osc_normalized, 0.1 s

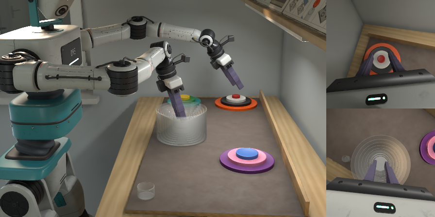R 500 89 91, 26 13 -96, 43 -90 0, 30. L 723 482 107, 52 21 -83, 38 -92 0, 56. Base. Camera 597 -1339 603, -11 94 -32, 99 11 -2

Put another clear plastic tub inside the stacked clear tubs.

[-0.001, -0.004, -0.022, 0.000, 0.000, 0.000, 0.49, 0.000, 0.000, 0.000, 0.000, 0.000, 0.000, 0.13, 0.000, 0.000, 0.000]
